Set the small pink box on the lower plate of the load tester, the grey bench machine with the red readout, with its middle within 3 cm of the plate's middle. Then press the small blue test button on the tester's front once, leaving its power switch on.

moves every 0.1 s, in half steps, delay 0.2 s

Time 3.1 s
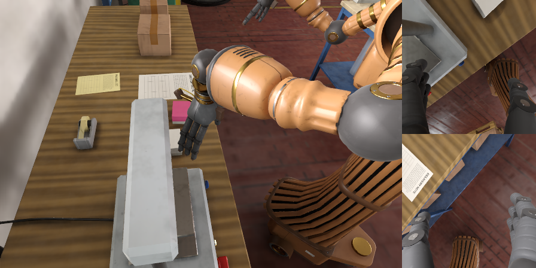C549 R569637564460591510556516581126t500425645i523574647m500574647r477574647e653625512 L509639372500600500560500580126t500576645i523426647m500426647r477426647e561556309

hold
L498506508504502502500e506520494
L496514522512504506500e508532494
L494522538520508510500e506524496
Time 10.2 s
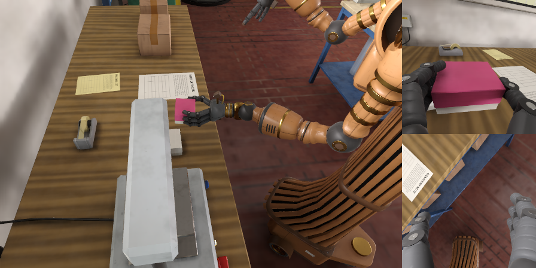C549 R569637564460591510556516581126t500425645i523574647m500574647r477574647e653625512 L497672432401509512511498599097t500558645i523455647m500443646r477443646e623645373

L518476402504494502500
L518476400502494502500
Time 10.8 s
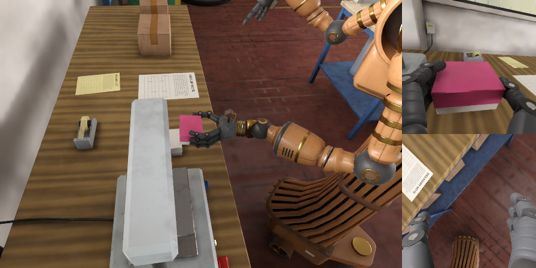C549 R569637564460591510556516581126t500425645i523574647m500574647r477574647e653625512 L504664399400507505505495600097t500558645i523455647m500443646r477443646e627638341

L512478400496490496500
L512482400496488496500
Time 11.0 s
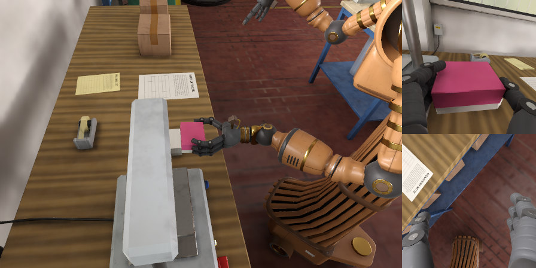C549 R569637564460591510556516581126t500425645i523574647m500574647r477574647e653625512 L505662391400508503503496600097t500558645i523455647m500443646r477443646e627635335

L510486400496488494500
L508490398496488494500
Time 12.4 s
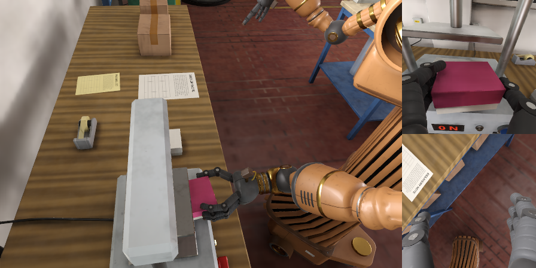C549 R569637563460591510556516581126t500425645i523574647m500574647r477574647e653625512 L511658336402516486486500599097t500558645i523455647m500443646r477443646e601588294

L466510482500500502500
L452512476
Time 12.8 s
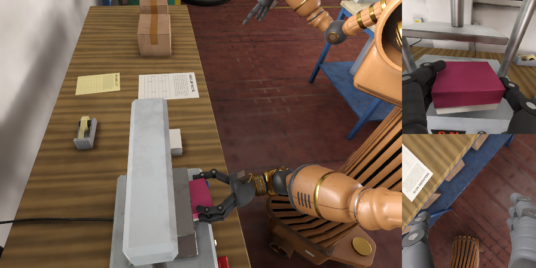C549 R569637564460591510556516581126t500425645i523574647m500574647r477574647e653625512 L507660334402515486486500599097t500558645i523455647m500443646r477443646e601589295

L442516470
L450514478
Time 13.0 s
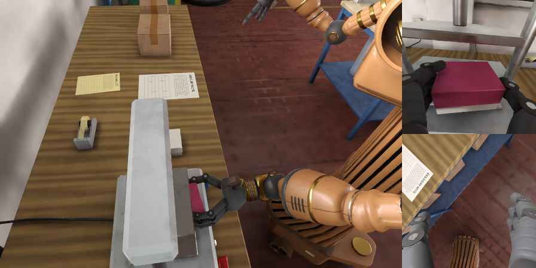C549 R569637563460591510556516581126t500425645i523574647m500574647r477574647e653625512 L500661330402515486486500599097t500558645i523455647m500443646r477443646e599591296

L462514484
L472512488
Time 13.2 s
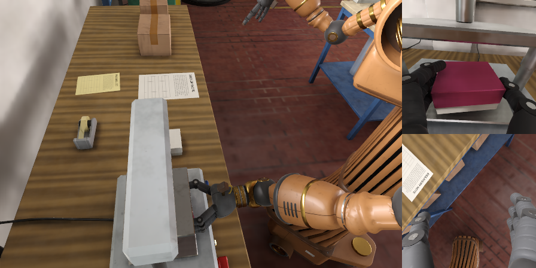C549 R569637563460591510556516581126t500425645i523574647m500574647r477574647e653625512 L492664326402514486486500599097t500558645i523455647m500443646r477443646e598596299

L480510494
L490506498
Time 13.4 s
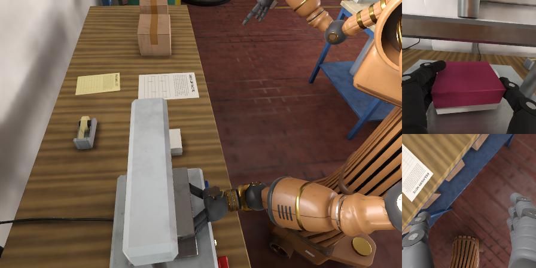C549 R569637563460591510556516581126t500425645i523574647m500574647r477574647e653625512 L488665324402514486486500599097t500558645i523455647m500443646r477443646e598599300

hold
hold
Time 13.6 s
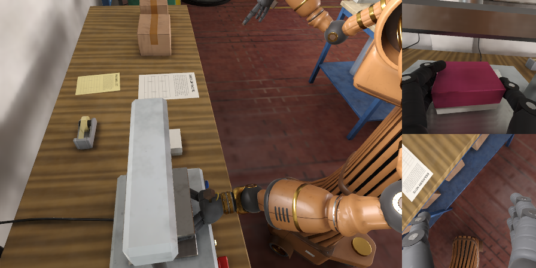C549 R569637563460591510556516581126t500425645i523574647m500574647r477574647e653625512 L486666324402514486486500599097t500557645i523455647m500443646r477443646e598600301

hold
Lt500492501m500510501r500510501
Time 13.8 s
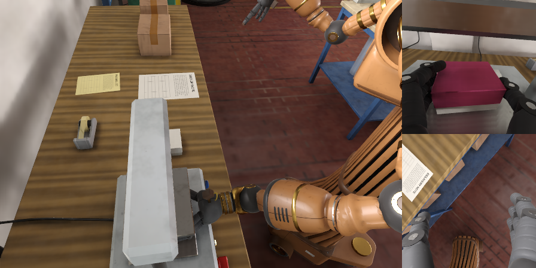C549 R569637564460591510556516581126t500425645i523574647m500574647r477574647e653625512 L486666324402514486486500599097t500557645i523455647m500443646r477443646e598600301

Lt500497500m500503500r500503500
Lt500501500i500499500m500499500r500499500
Lt500502500i500497500m500498500r500498500
Lt500503500i500496500m500497500r500497500
Lt500503500i500495500m500497500r500496500
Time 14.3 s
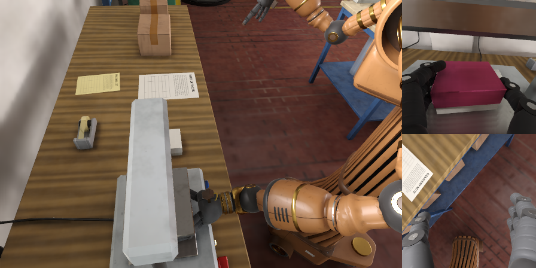C549 R569637564460591510556516581126t500425645i523574647m500574647r477574647e653625512 L486666324402514486486500599101t500559645i523455647m500441646r477441646e598600301

Lt500509500i500480500m500490500r500490500
Lt500512500i500477499m500488500r500488500
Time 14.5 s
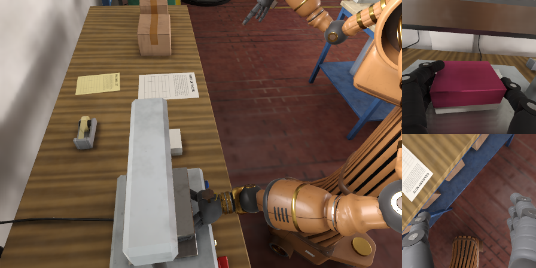C549 R569637564460591510556516581126t500425645i523574647m500574647r477574647e653625512 L486666324402514486485500599104t500561645i523452647m500439646r477440646e598600301

Li500482499m500492500r500492500
Lt500505500
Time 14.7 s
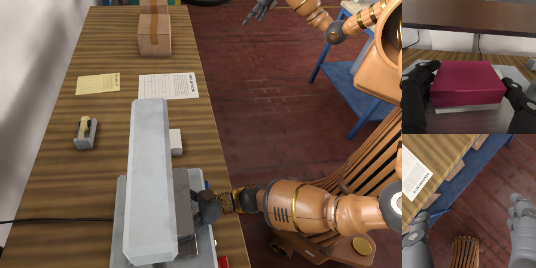C549 R569637563460591510556516581126t500425645i523574647m500574647r477574647e653625512 L486667324402514486485500599115t500566645i523441648m500433646r477434646e598600301

Lt500502500
hold
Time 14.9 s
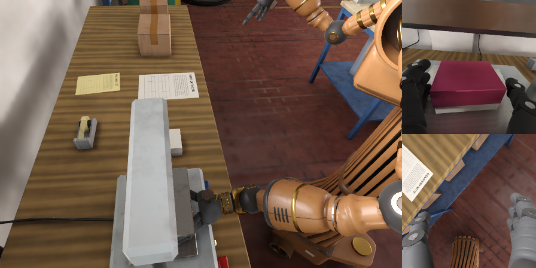C549 R569637564460591510556516581126t500425645i523574647m500574647r477574647e653625512 L486667324402514486486500599126t500572645i523429646m500428646r477428646e598600301

hold
hold
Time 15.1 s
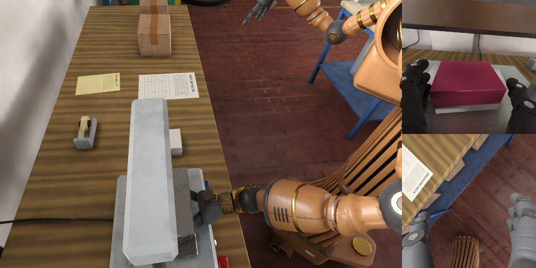C549 R569637564460591510556516581126t500425645i523574647m500574647r477574647e653625512 L486667324402514486486500599126t500573645i523428646m500428646r477428646e598600301

L504498500
L522496504
L542492508
